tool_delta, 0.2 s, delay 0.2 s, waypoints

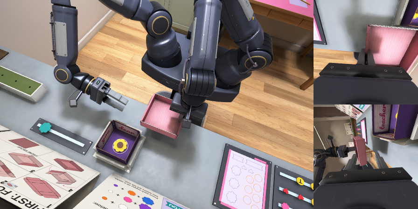R -77 592 346, 88 30 -37, -28 95 12, 56. L 148 598 297, 1 100 0, -93 1 37, 6. Base. Camera 745, 7 86 51, 100 -9 0

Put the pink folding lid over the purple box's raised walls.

R476492501534500501500 L503544487500500502494 B500500500
